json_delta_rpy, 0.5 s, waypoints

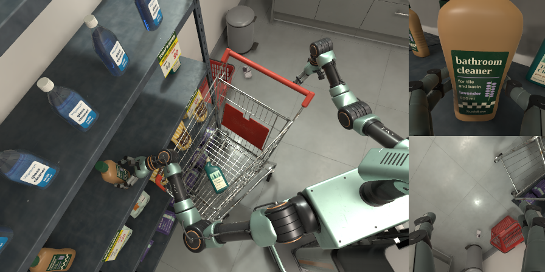R 657 -236 860, 0 0 -100, 0 100 0, 126, tips 0 -75 146, 12 74 147, -12 74 147. L 483 756 1006, 13 97 -23, 99 -14 -1, 70, tips 0 44 145, 12 -44 147, -12 -42 147. Camera 41 387 1987, 43 -2 -90, -33 -93 -13

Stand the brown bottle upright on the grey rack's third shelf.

{"right": {"position": {"x": -0.4, "y": -0.7, "z": 0.2}, "rotation": {"roll": 0.1, "pitch": -0.1, "yaw": 0.0}}, "left": {"position": {"x": -0.4, "y": -1.6, "z": -11.9}, "grip": 0.44, "thumb": {"thumb_x": 0.0, "thumb_y": -25.1, "thumb_z": -4.6}, "index": {"index_x": 0.0, "index_y": 21.2, "index_z": -2.9}, "middle": {"middle_x": 0.0, "middle_y": 20.6, "middle_z": -3.0}}}
